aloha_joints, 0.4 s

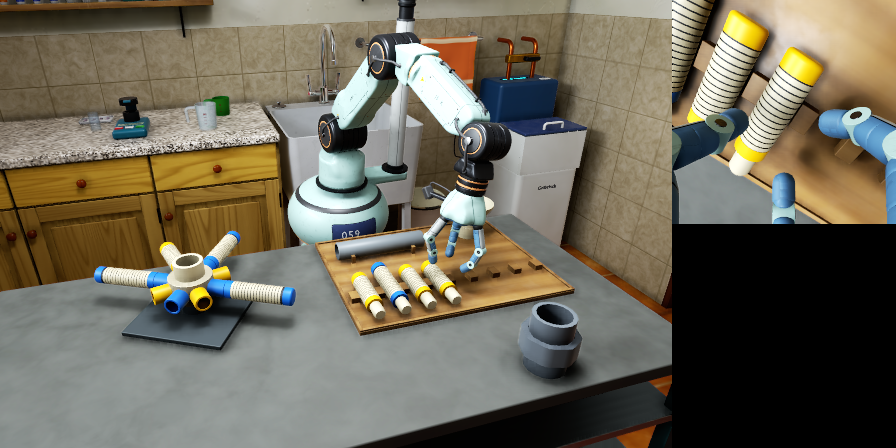R joints -7 38 73 -13 66 -74, 591 20 74, -1 -20 -98, 5 98 -20, 56, tips 0 -36 147, 31 18 146, -32 18 147. Torso joints 311. Base. Camera 1357 -486 594, -85 29 -44, 33 94 -2
[-0.119, 0.667, 1.279, -0.232, 1.157, -1.299, 0.40, 0.000, -0.036, 0.147, 0.031, 0.018, 0.146, -0.032, 0.018, 0.147, 0.311, 0.000, 0.000, 0.000]

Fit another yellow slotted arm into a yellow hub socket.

[-0.110, 0.678, 1.306, -0.231, 1.115, -1.292, 0.40, 0.000, -0.037, 0.147, 0.031, 0.019, 0.146, -0.032, 0.019, 0.147, 0.311, 0.000, 0.000, -0.001]
